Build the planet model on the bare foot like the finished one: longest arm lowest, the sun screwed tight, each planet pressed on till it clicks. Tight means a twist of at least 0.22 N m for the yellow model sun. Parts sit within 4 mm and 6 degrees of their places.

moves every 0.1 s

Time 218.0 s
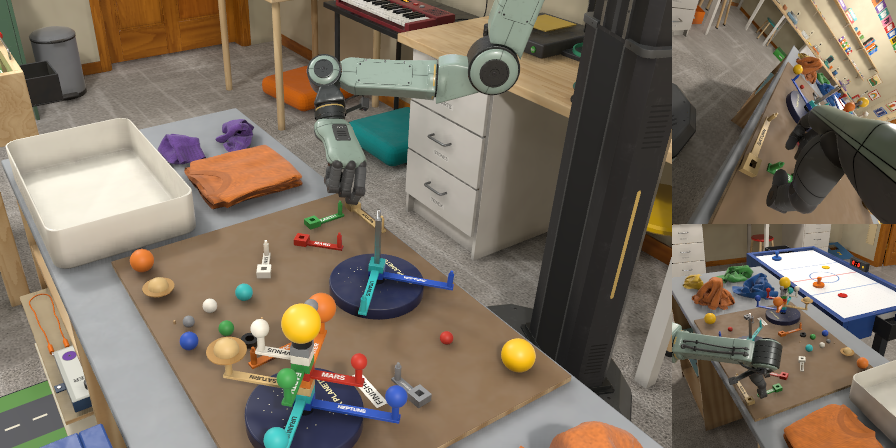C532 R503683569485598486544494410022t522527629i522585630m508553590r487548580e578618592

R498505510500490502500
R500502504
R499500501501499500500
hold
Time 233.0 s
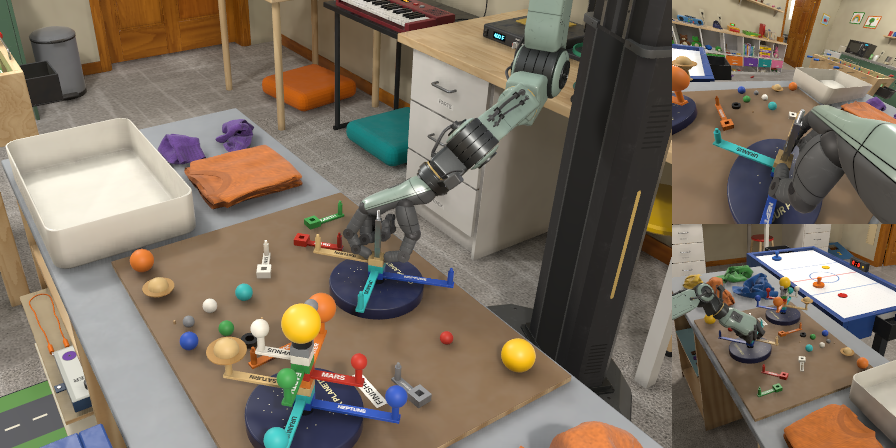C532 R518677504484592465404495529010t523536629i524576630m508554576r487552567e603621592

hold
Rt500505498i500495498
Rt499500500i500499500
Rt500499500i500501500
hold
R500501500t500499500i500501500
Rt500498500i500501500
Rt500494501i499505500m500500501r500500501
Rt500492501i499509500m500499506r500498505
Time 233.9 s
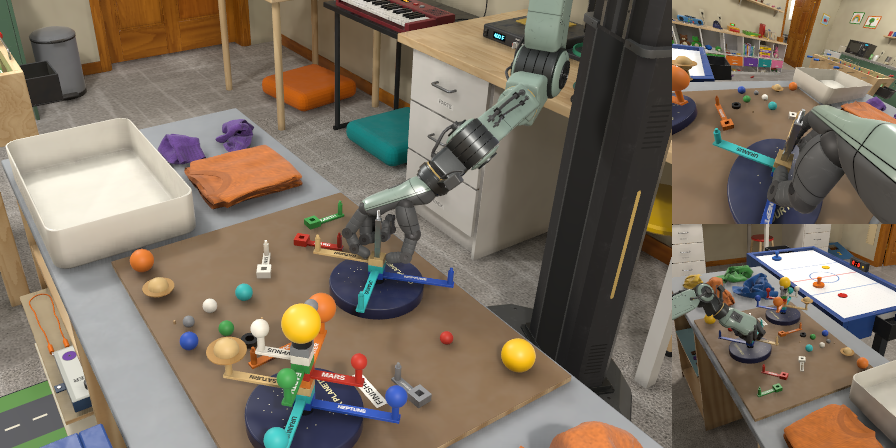C532 R518677504484592465404495529017t523530629i523580630m508554577r487552568e603621592

Rt499495500i499509500m500498509r500499506
Rt499499499i499507500m500498509r500499506
Rm500500507r500499506
Rr500498505
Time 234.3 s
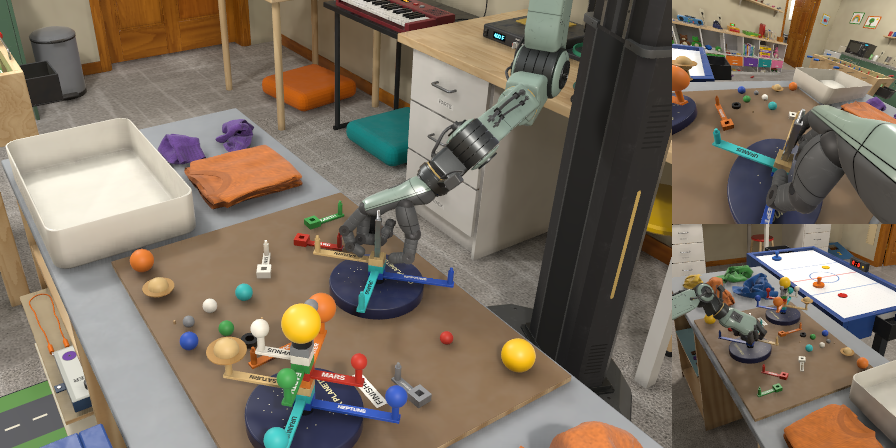C532 R518677504484592465404495529023t522527629i522588630m508552588r487550577e603621592

R500495502m499501502r500498504
R501486504i500499501m499500501r500499502
R502475506i500497500m500500501
R502465508
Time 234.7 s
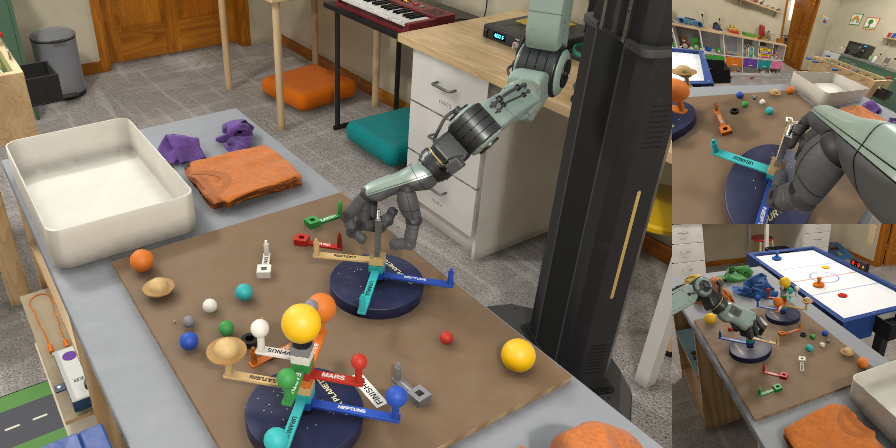C532 R519669506484592465404495529023t522528628i522587630m508552589r487548579e604621593

R502455506i500498500
R501446502
R493452494502496499500i500499500
R481466483504489499500
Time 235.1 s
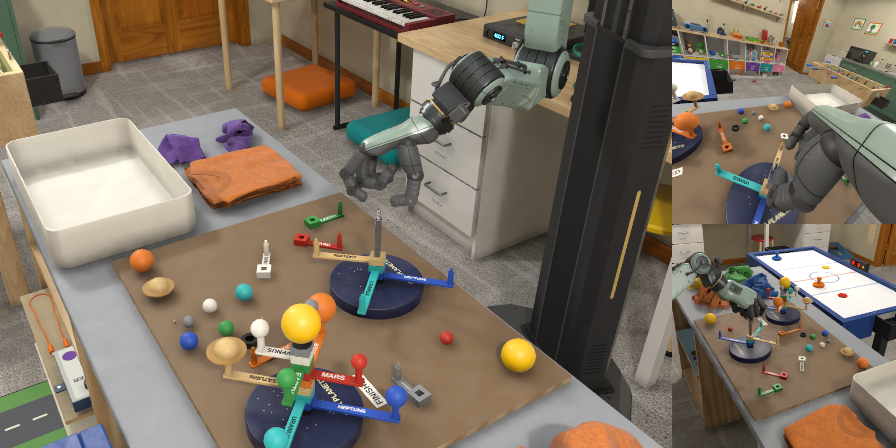C532 R517648505486593466403495524022t522528628i522585630m508552589r487548579e603621591

R471489474505483499500
R465515470506479499500
R464532470506477500500
R467538471505477501500
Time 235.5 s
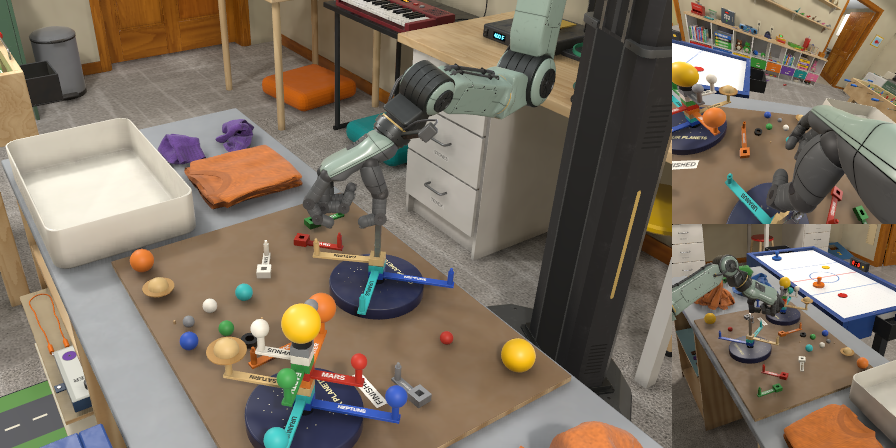C532 R503656492498596472401495491022t522528628i522585630m508552589r487548579e592620579

R470539473505478501500
R473538476505479502500
R475537478504481503500
R479534481503483502500
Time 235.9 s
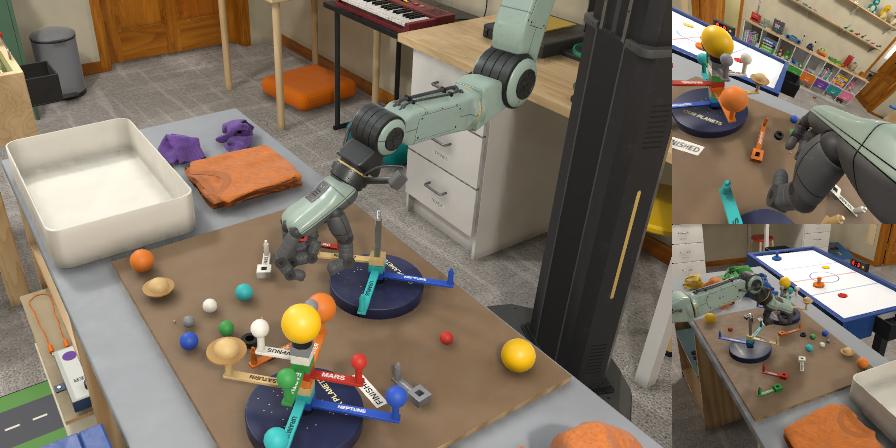C532 R491673482504598481408496460022t522528628i522585630m508552589r487548579e579617569

R481530483503484502500
R484527485503486503500
R487523488502489502500
R491516491501493501500
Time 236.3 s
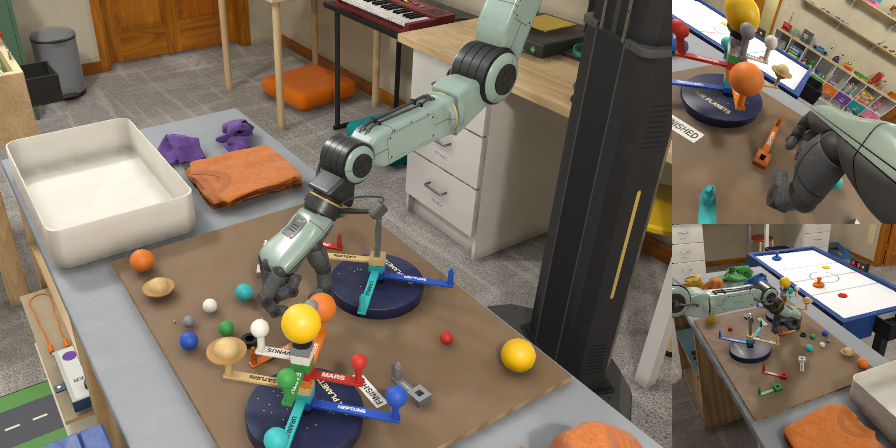C532 R484684476505599486418496443022t522528628i522585630m508552589r487548579e568611561

R496508496500497501500
hold
hold
hold
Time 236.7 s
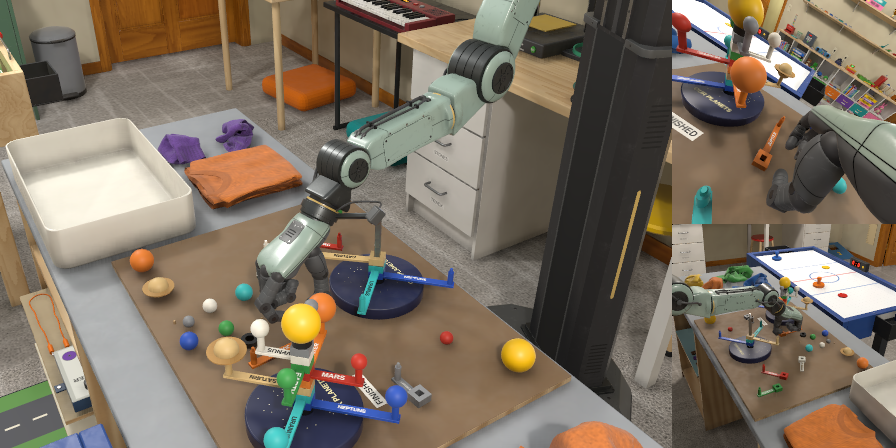C532 R484685475504599486419495442022t522528628i522585630m508552589r487548579e566610559

R504504495
R507508490
R509511488
R509512489
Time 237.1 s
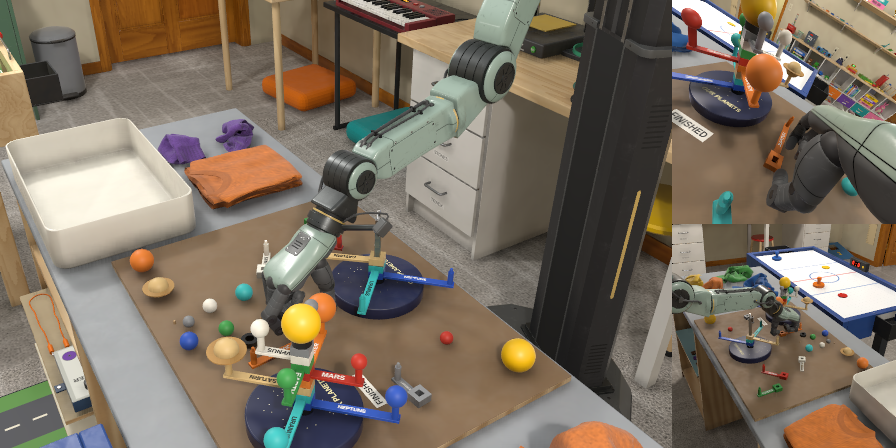C532 R487689471504599486419495442022t522528628i522585630m508552589r487548579e566609557

R506512492
R503510496
R502506499
hold
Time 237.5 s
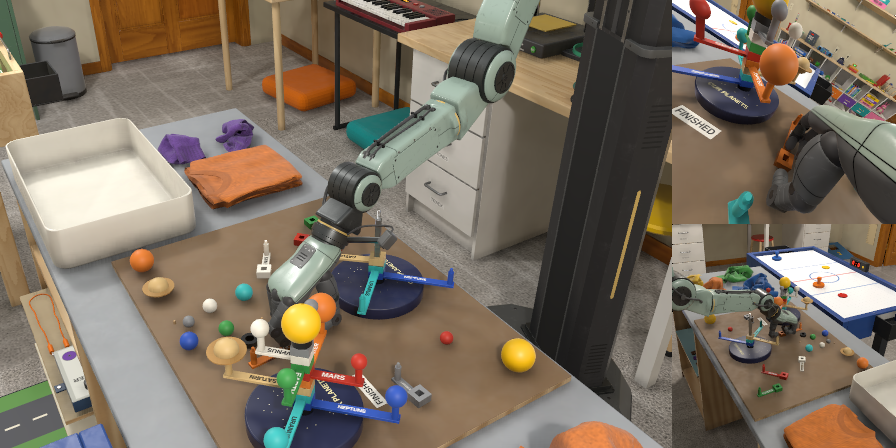C532 R488692469504599486419495442022t522528628i522585630m508552589r487548579e566608555

R500499500
hold
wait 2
Rt500503500i500497500
Rt500507500i501493500
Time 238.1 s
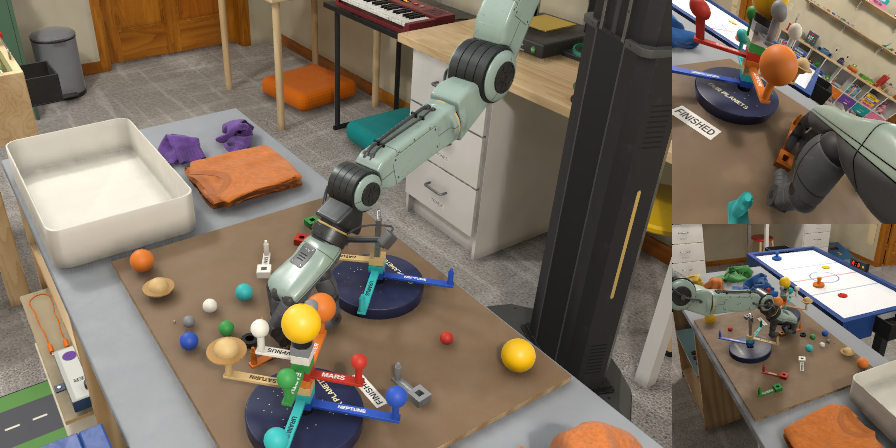C532 R488692469504599486419495442021t522528629i522584630m508552589r487548579e566608555

Rt500509500i501491500
Rt500502500i500499500
Rt500500499i500498499m500500499r500500499
Rt501503498i501495498m500500496r500500496
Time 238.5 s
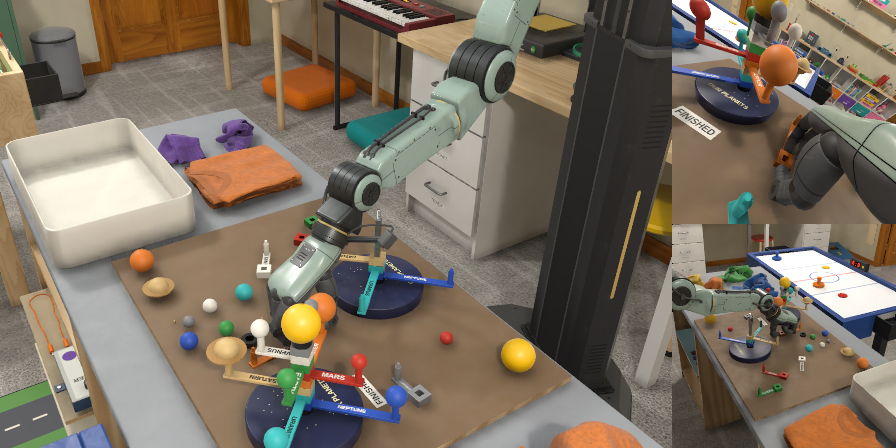C532 R488692469504599486419495442012t522534628i523579630m508552589r487548579e566608555

Rt501508497i502491497
Rm500500496r500500496
R500497500t500508497i501492497m500500496r500500497
R500491500m500500496r500500497
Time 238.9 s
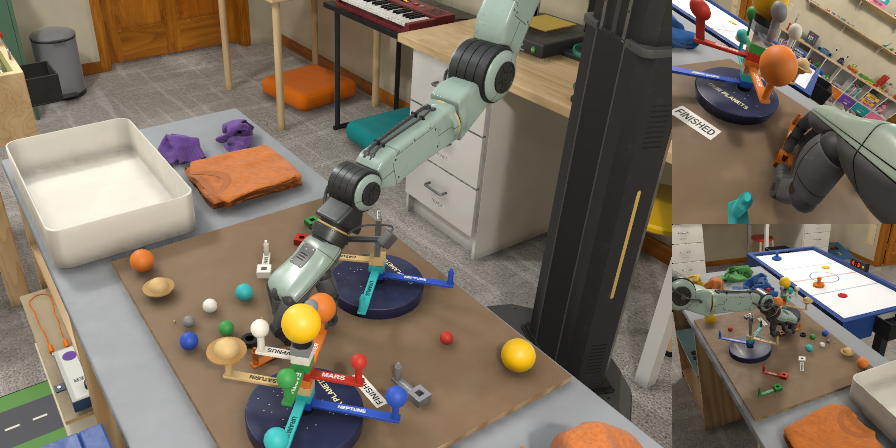C532 R488691469504599486419495442009t523536628i524576630m508552584r487548574e566609555

R500486500t501509497i501491497m500500496r500501497
R500484500m500500496r500501497
R500487500m500500496r500501497
R500494500
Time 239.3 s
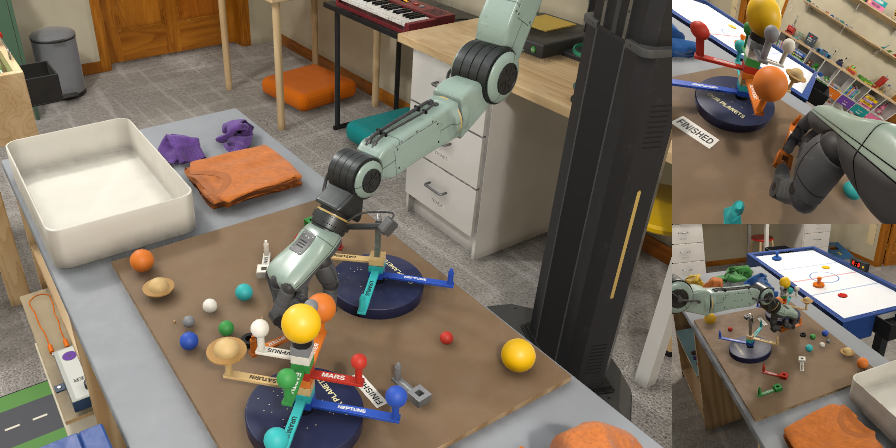C532 R488685469504599486419495442009t523536628i524576630m508553578r487549570e568610557

R500499500m500501498r500501498
hold
hold
R500494508500504500500m500501499r500502499
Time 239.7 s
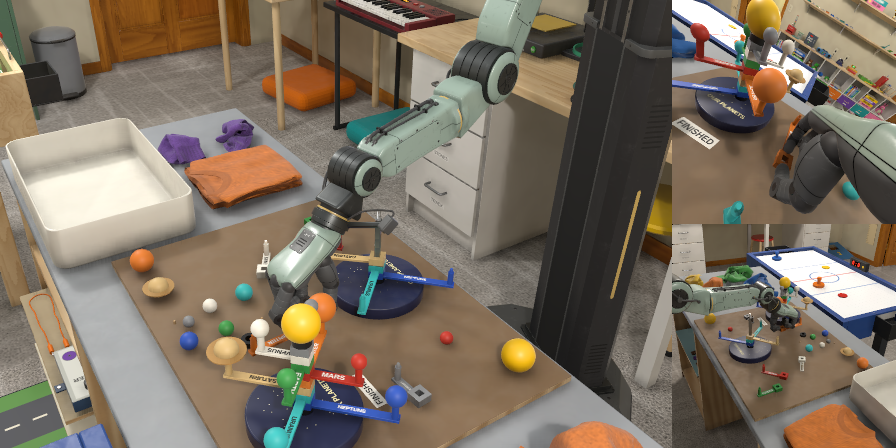C532 R488685470504599486418495442010t523536628i524576630m508554576r487550568e568610557

R501487517500509500500
R503480527500514500500
R503475534500517500500
R504472541500521500500
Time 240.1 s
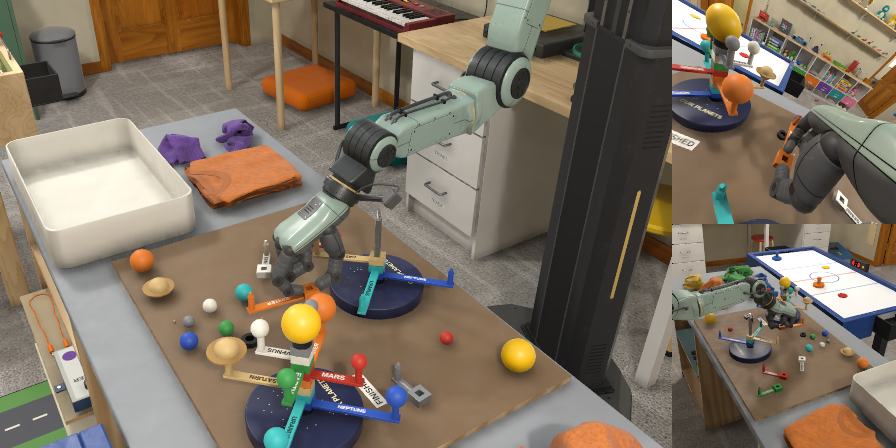C532 R489675483501599484407495463010t523536628i524576630m508554576r487552567e576615565

R504470545501524500500
R507472547501525500500
R510476548501526500500
R515484548501527500500
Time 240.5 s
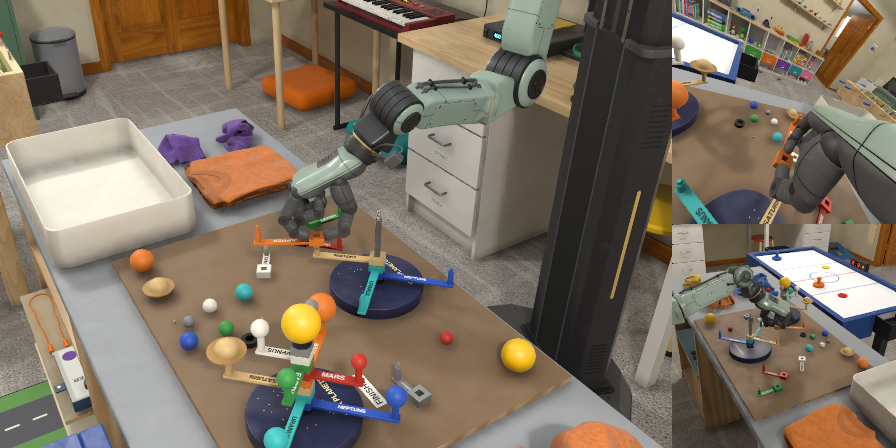C532 R492663504494599485400495501010t523536628i524576630m508554576r487552567e586619575

R519492546501527500500
R524502544501527499500
R529512542501527499500
R533521539501527500500
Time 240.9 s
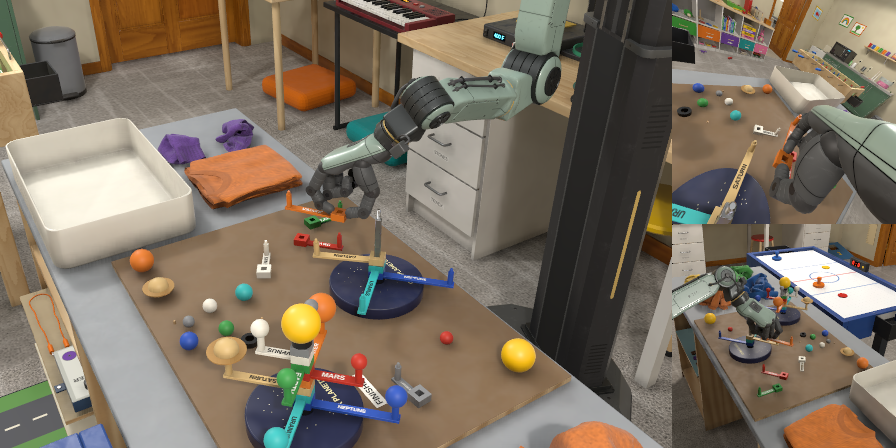C532 R504666524489599488409495541010t523536628i524576630m508554576r487552567e596621584

R535527536501526500500
R535531534501525499500
R535533533501525499500
R526536524501522499500
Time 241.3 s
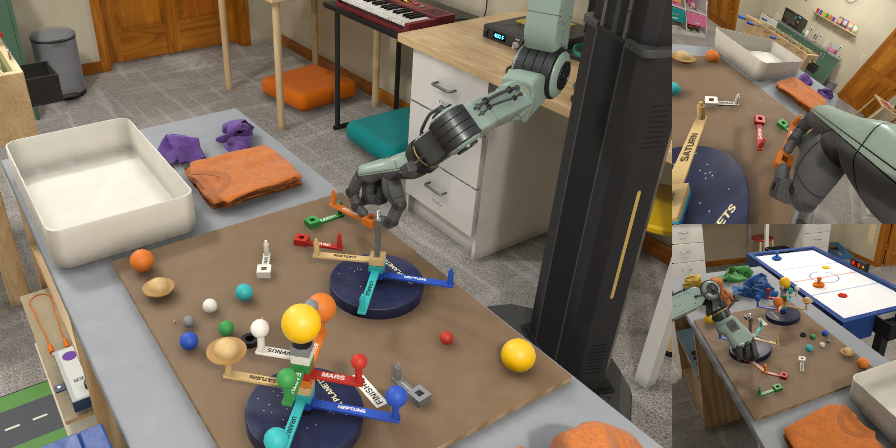C532 R518679539485599493431495572010t523536628i524576630m508554576r487552567e603621591

R513538512501516499500
R504532504501509499500
R501521500
R501511500500501500500
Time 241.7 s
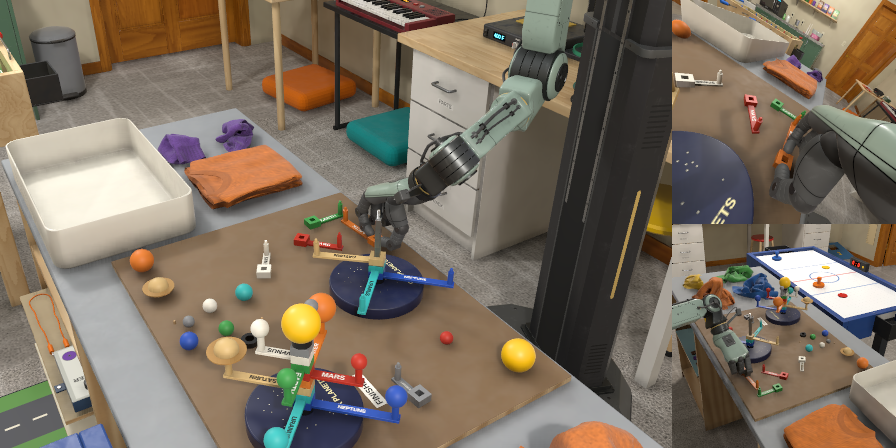C532 R520692540485599495440495580010t523536628i524576630m508554576r487552567e601621589

hold
hold
hold
Rt500508497
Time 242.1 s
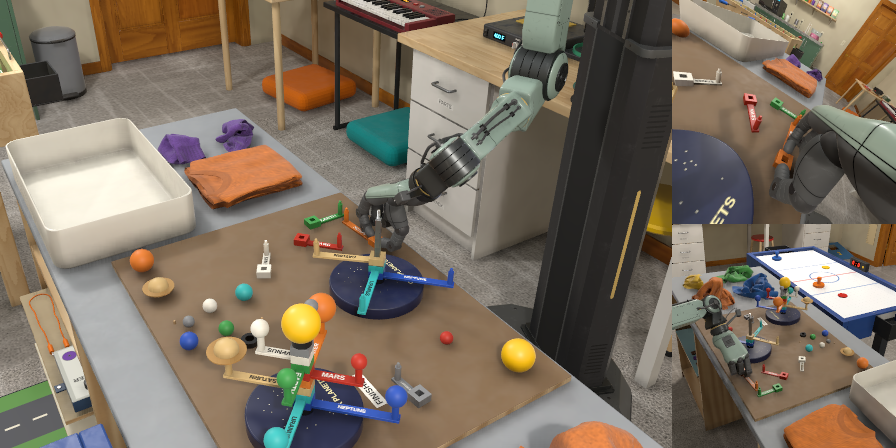C532 R520692540485599495441495580010t523536628i524576630m508554576r487552567e601621589

Rt500504499i501496499
Rt500499500i500500501
Ri500501500
Rt500499500
Rt500499500i500501500
Rt500498500i499502500
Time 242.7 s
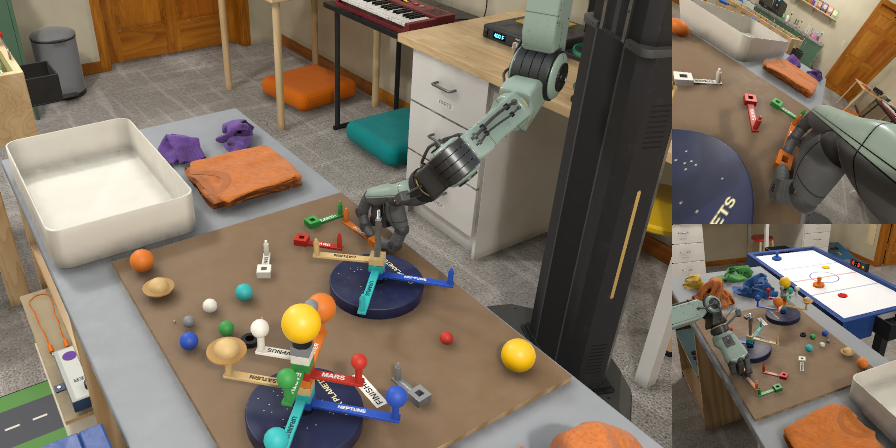C532 R520692540485599495441495580012t523534629i524577631m508554576r487552567e601621589

Rt500493502i499507500m500499502r500499502
Rt500492500i499508499m500499506r500498506
Rt500496500i499505500m500500507r500499506
Ri500502500m500500507r500499507
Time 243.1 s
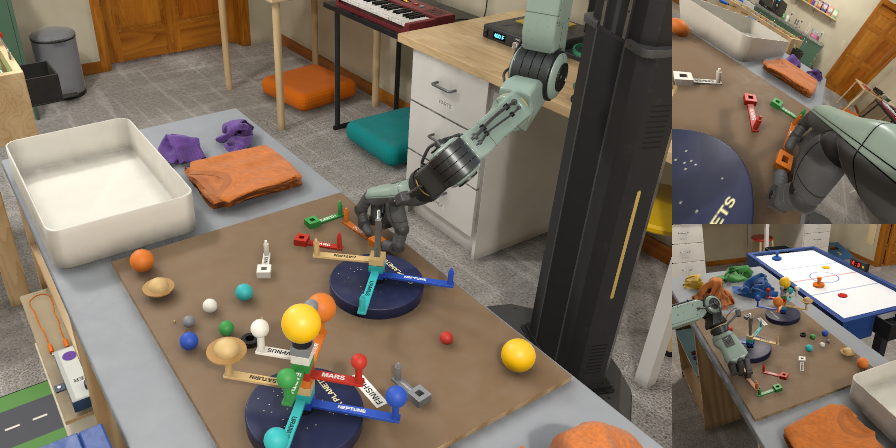C532 R521692541485599495441495580023t523527629i522585630m508553581r487550573e601621589

Rm500500507r500499506
Rm500499506r500498505
R501492501
R501482501
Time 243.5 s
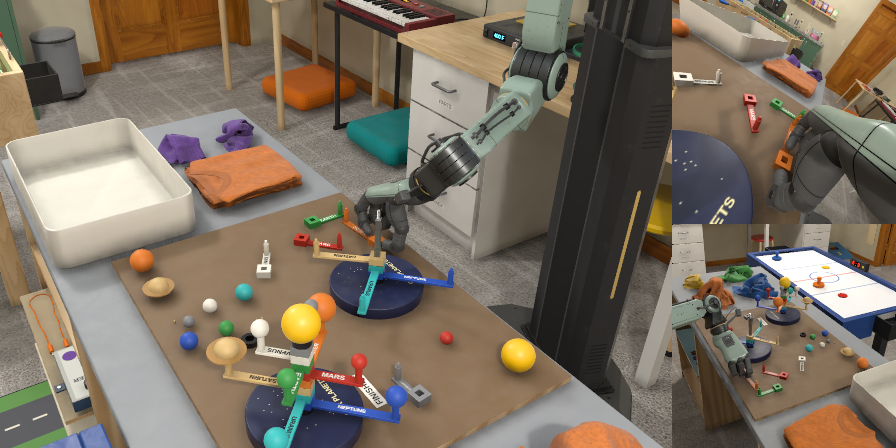C532 R521690541485599495441495580022t522527629i523585630m508553589r487549579e601621589

R495478494499492500500
R485480483498483501500
R476484475497477502500
R472487470496473502500
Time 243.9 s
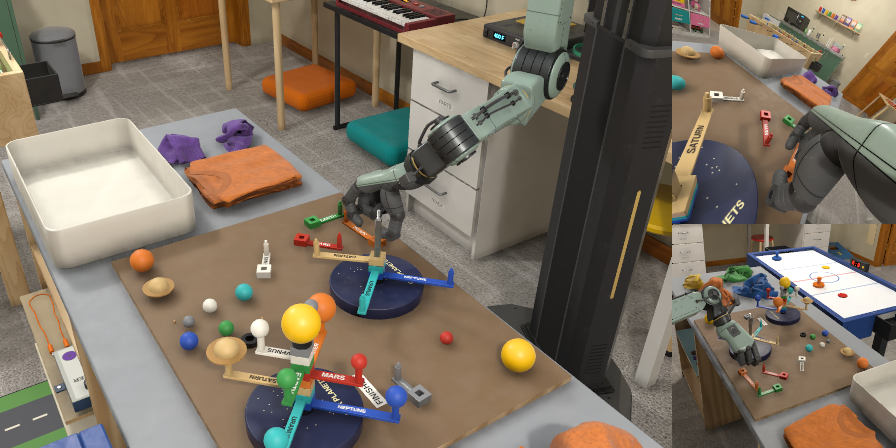C532 R516682535485598490428496569022t522527629i523585630m508553589r487548579e602621590

R474490473496471502500
R478492479495471502500
R485494489495473501500
R493496499495476501500
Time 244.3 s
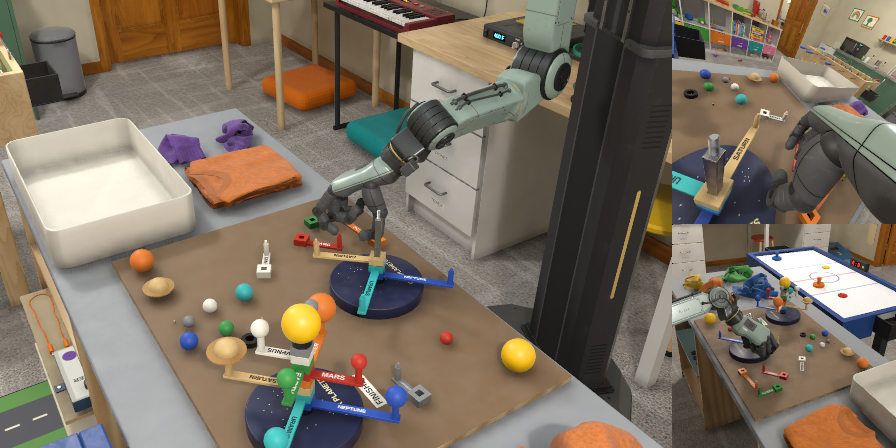C532 R506678524491597479405498532022t522527629i523585630m508553589r487548579e603621591

R497498505495478501500
R502500510496481500500
R506500514497483500500
R508501516497483500500
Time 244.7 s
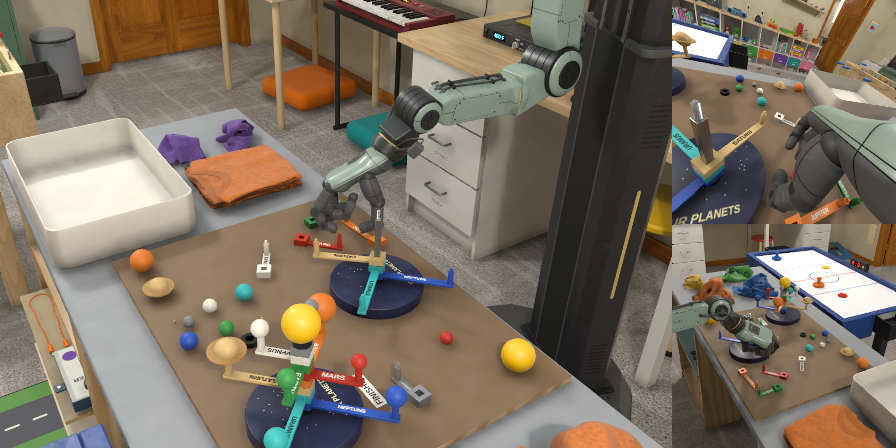C532 R506677527499596472400499500022t522527629i523585630m508553589r487548579e610621595

R508501518497484500500
R510503520498484499500
R512503521498484499500
R512504521498484499500
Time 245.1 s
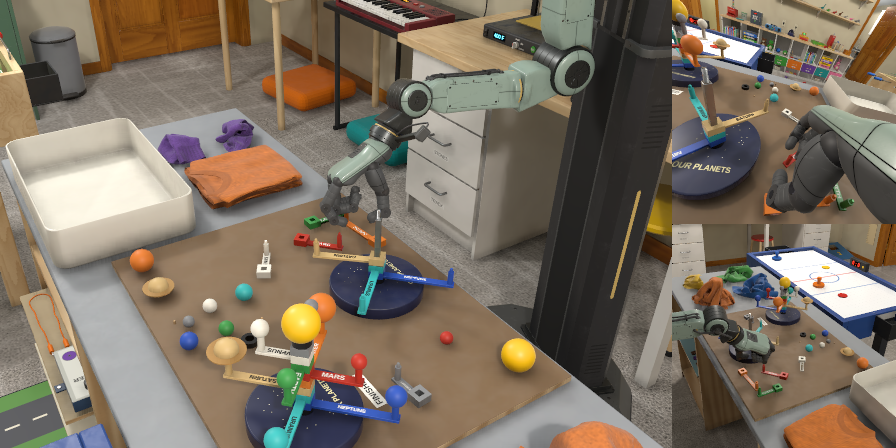C532 R511678536508595469404499472022t522527629i523585630m508553589r487548579e616620594

R510507520498482498500
R510511518498481498500
R507512514498482498500
R504513508498485498500
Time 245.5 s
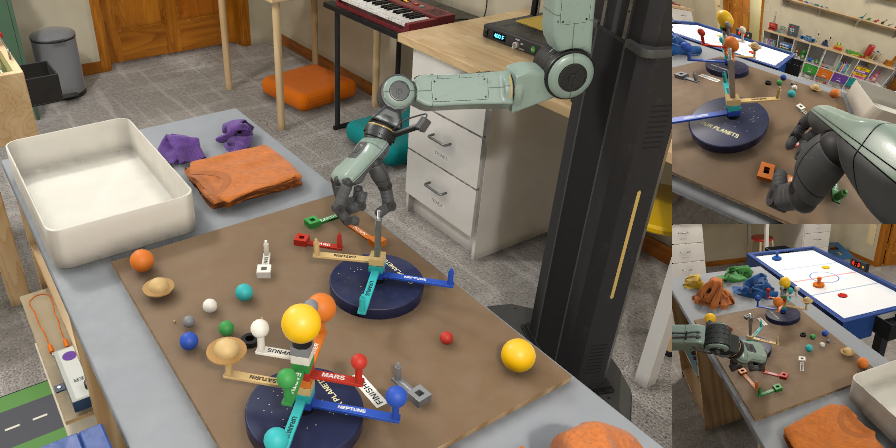C532 R516682544519593469415500447022t522527629i523585630m508553589r487548579e613621591

R501511504499490499500
R500506501
hold
R500500500
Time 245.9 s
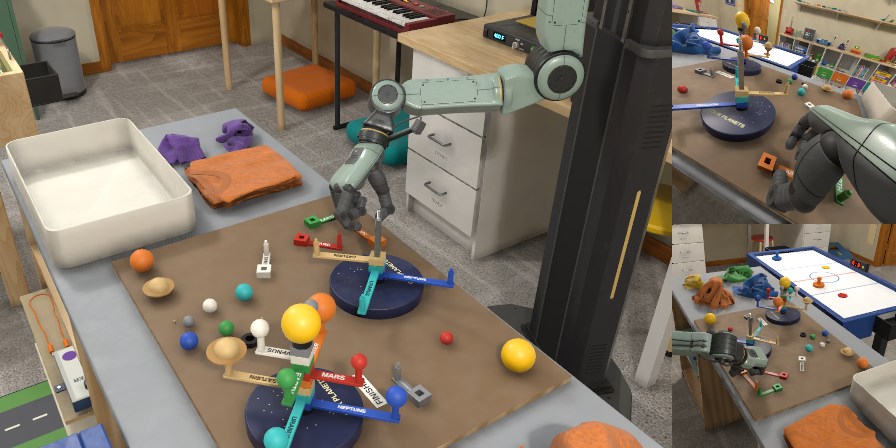C532 R516685545523593470420500440022t522527629i523585630m508553589r487548579e610621590

R500500500500499500500
hold
hold
R503504496
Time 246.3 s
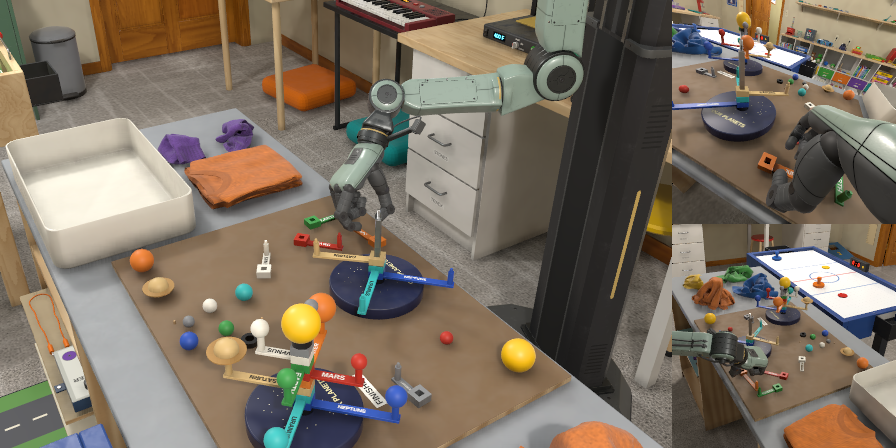C532 R516685545523593470421500439022t522527629i523585630m508553589r487548579e609621590

R507508492
R509511490
R508513490
R506513493
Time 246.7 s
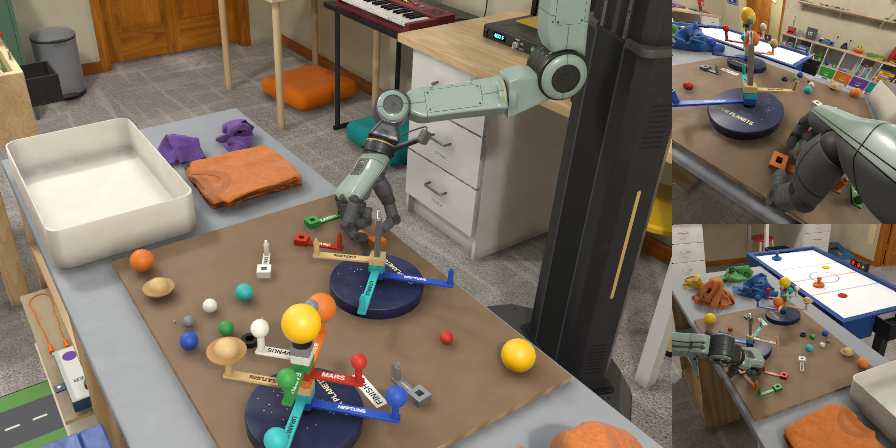C532 R520690541523593470421500439022t522527629i523585630m508553589r487548579e611621591

R504510496
R502505498
hold
R500500500
hold
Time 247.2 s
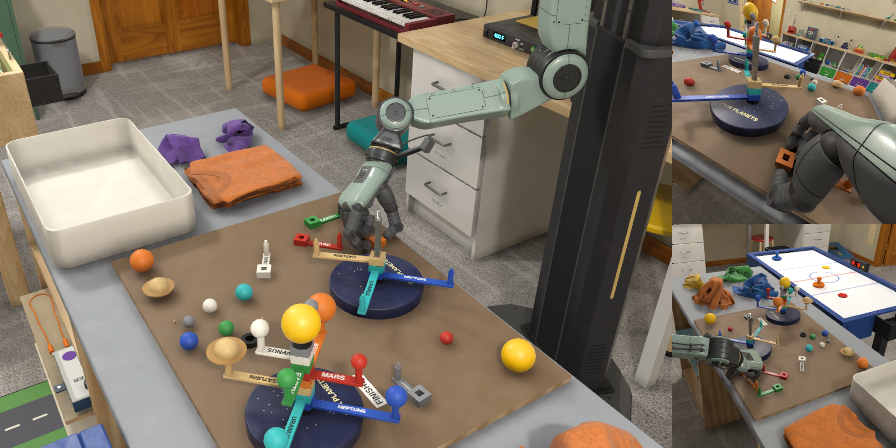C532 R521693540523593470421500439022t522527629i523585630m508553589r487548579e611621591

Rt500502500i500498500
Rt500505500i501495500
Rt500509499i501492500
Rt500510499
Rt500507500i500495500
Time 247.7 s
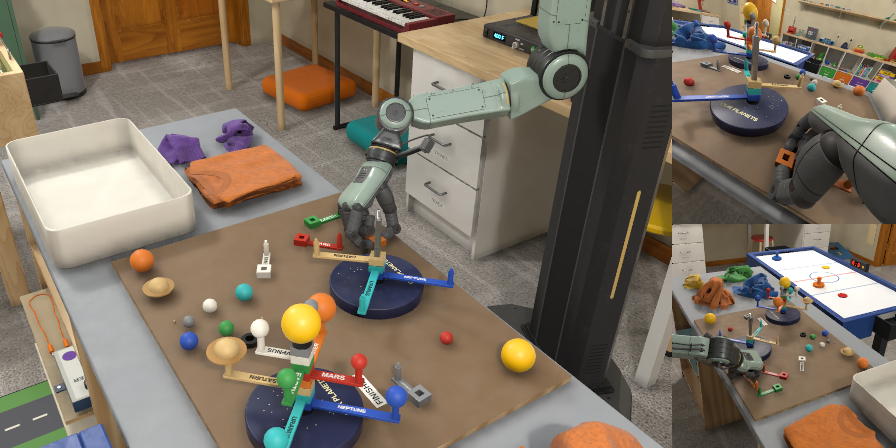C532 R521693540523593470421500439011t522536629i524578631m508553589r487548579e611621591

Rt500496500i500499499
Rt500497499i501495498m500500498r500500498
Rt500502497i501492496m500500496r500500496
R500499500t501506497
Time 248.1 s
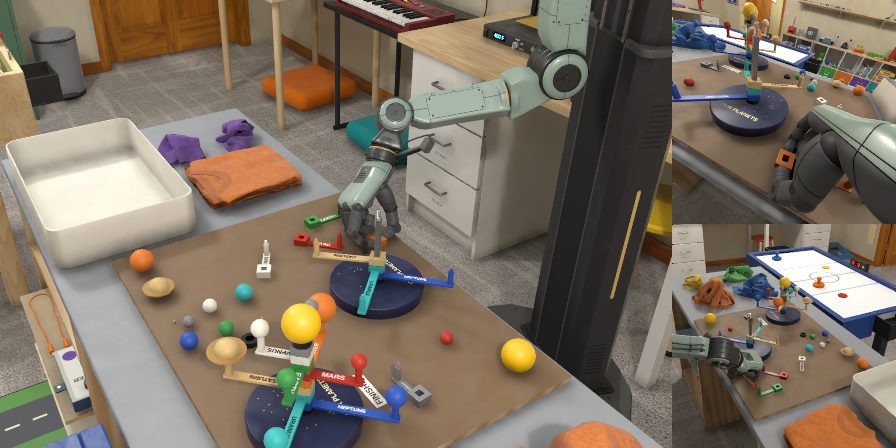C532 R521693540523593470421500439012t522533628i524576630m508553588r487548578e611621591

R500494500t501508497i501492497m500500496r500500496
R500488500t500508497i501491497m500500496r500500497
R500484500m500500496r500500497
R500485500m500500496r500501497
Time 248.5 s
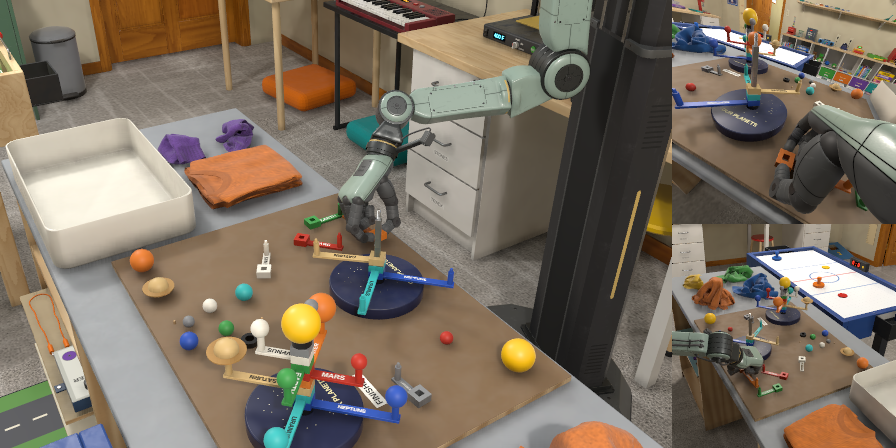C532 R521688540523593470421500439009t523536628i524576630m508553582r487548573e612621591

R500491500i502490496m500500496r500501497
hold
Rt501507497m500501497r500501497
hold
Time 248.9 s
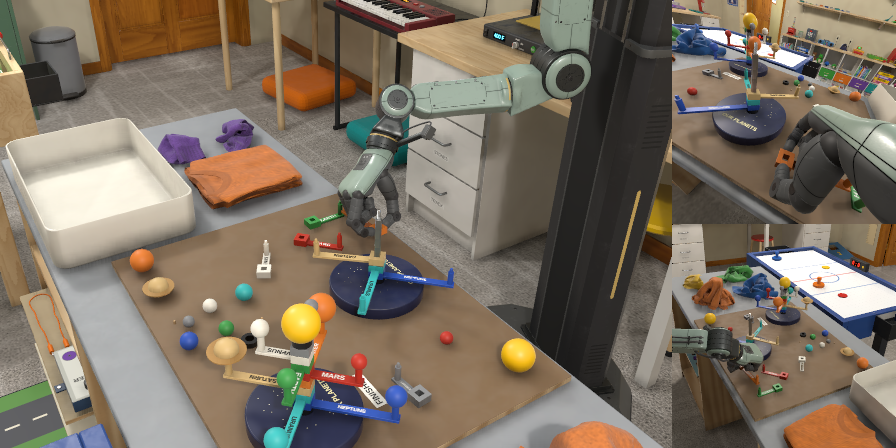C532 R521686540523593470421500439009t523536628i524576631m508553577r487550569e613621591

R499498499500501500500
R494492494500505500500r499502499
R489485489500509500500
R485477482500512500500
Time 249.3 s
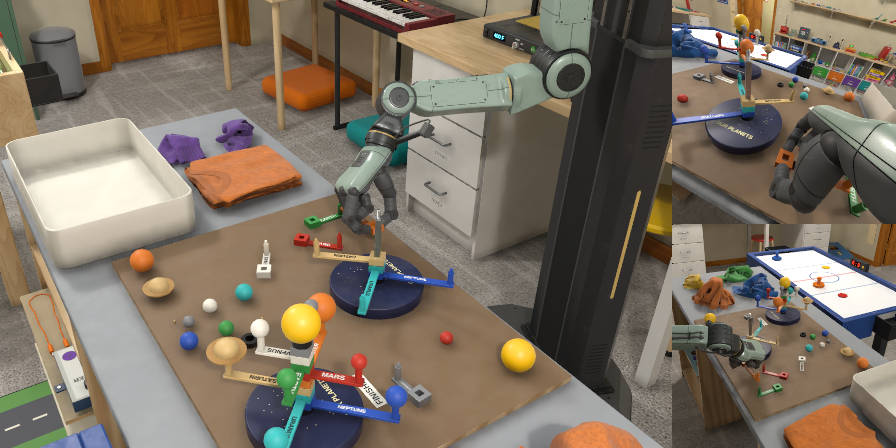C532 R518682537521593469416500445010t523536628i524576631m508554576r486552567e613621592

R483470477500516501500
R484468475500518501500
R488469475500517501500
R490469475500517500500
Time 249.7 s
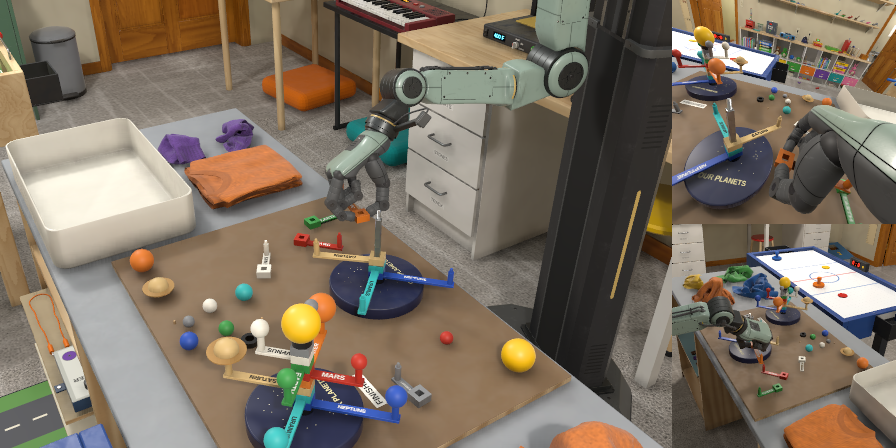C532 R511669526511593465405499468010t523536628i524576631m508554576r486552567e611621593

R495470475500517500500
R503470475500516500500
R507471475500516501500
R510473475500517500500
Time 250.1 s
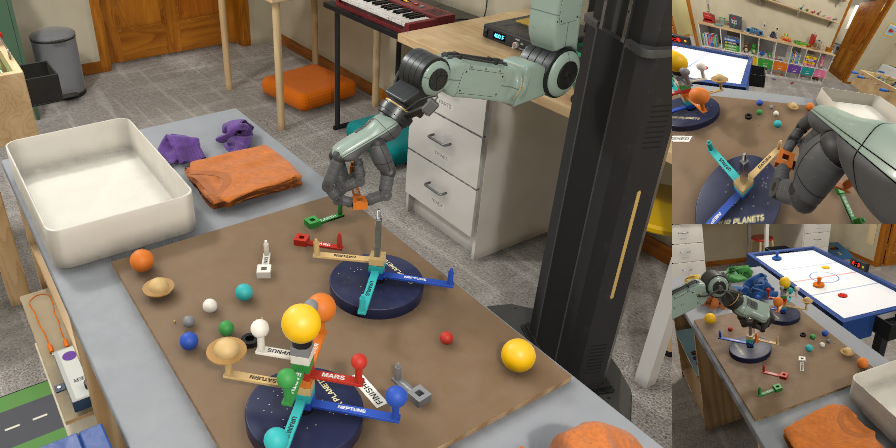C532 R510657517503593464401499490010t523536628i524576631m508554576r486552567e607621594

R514476474500517500500
R517479474500517500500
R514490481500515500500
R508503489500513500500
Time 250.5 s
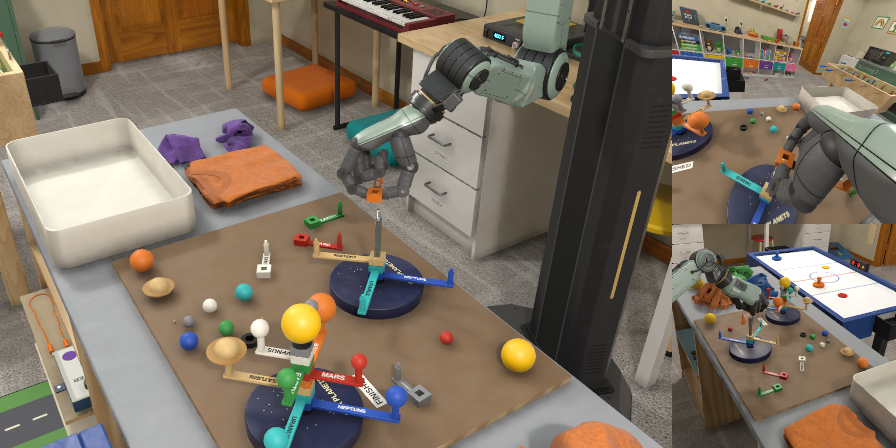C532 R517647505491593465402498519010t523536628i524576631m508554576r486552567e601621589

R504508495500508499500
hold
hold
R500505501501498499500
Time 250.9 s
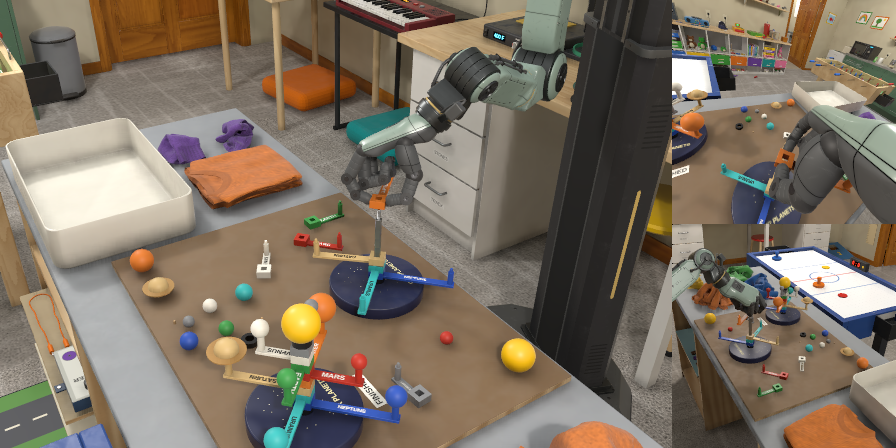C532 R518649503489593465403498526010t523536628i524576631m508554576r486552567e601621588

R500511500
R500514500
R500514500
R500515500
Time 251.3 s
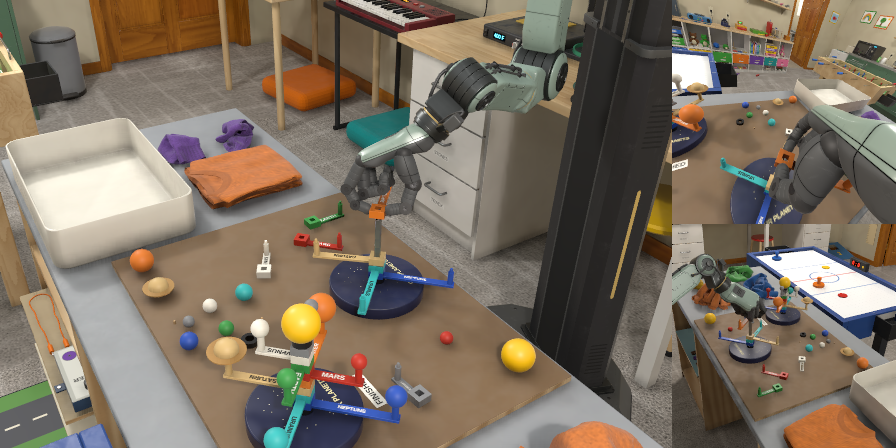C532 R518654504491594466403499524010t523536628i524576631m508554576r486552567e601621589

R500517501
R500524501
R499534500
R499532500
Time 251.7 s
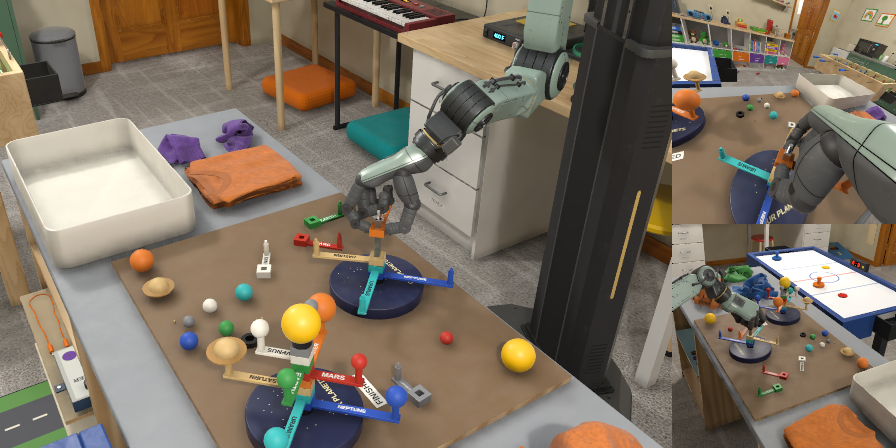C532 R518663504491594466403499524010t523535628i524575630m508554576r486552567e602621590

R500528501
R500521501
R499512500
R499505500
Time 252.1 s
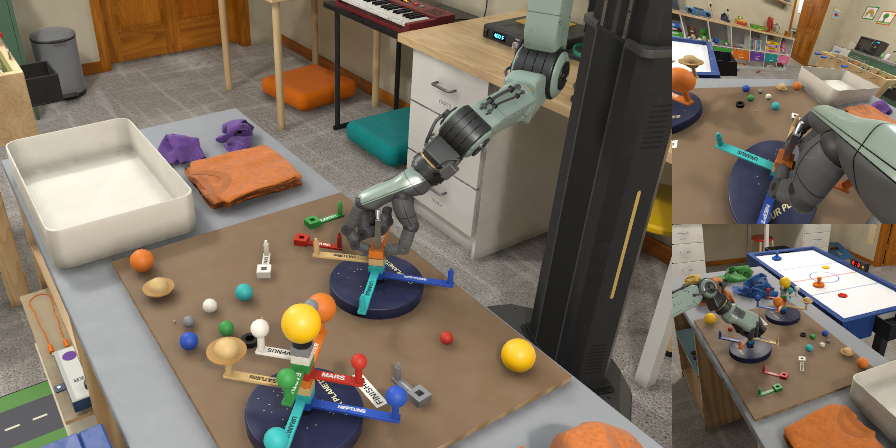C532 R518674504491594466403499524010t523535628i524575630m508554576r486552567e602621591

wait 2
Rt500504499i501495498
Rt499500500i500499500
Rt500499500i500501500
hold
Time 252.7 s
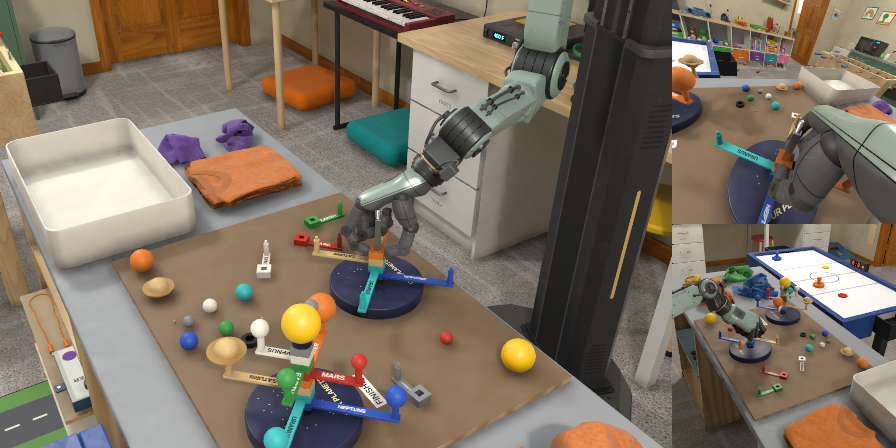C532 R518675504490594466403499524012t523534629i524576631m508554576r486552567e602621591

Rt500499500i500501500
Rt500499500i500501500
Rt500494501i499506500m500500501r500500501
Rt500491501i499508500m500499506r500498505
R500500500t499493500m500500507r500499506
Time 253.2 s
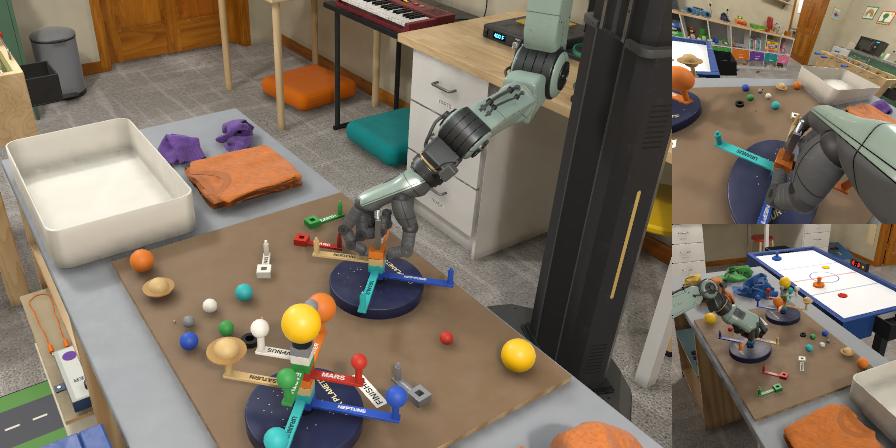C532 R518675504491594466403499524023t523526630i523583631m508553580r486551570e602621591

Rt499499499i499503500m500500507r500499506
Rt499502499m500500507r501499506
Rm500499506r501498505
R501496501r500498504
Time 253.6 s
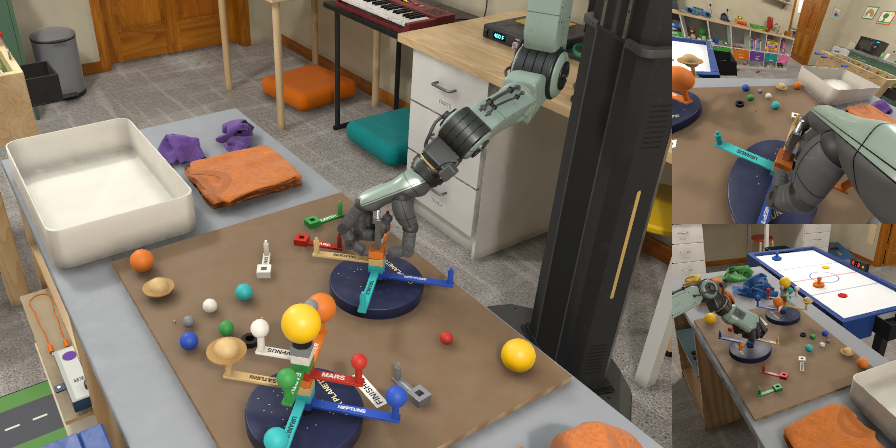C532 R518675504491594466403499524022t522527628i522585631m508552589r487549578e602621591

R501488503
R501483506r500500501
R502482507
R502487506
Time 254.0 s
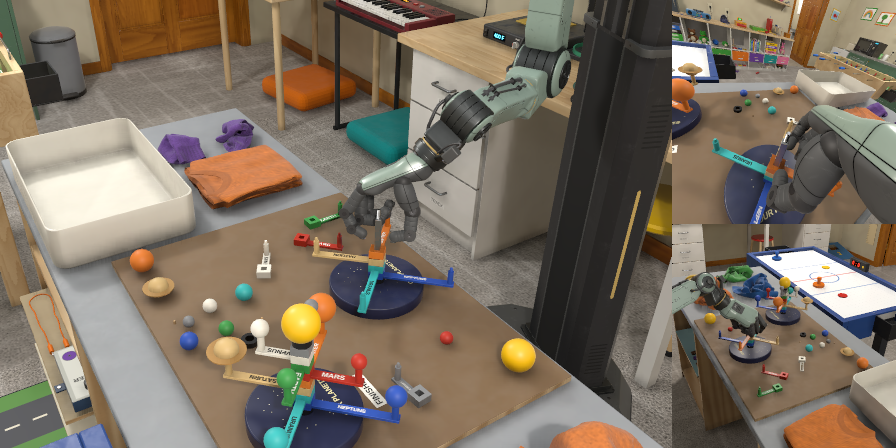C532 R519667506490594466403499524022t522527628i522585631m508552589r487548579e604621592

hold
hold
R499500500
hold
R500499500t500500501i499502502
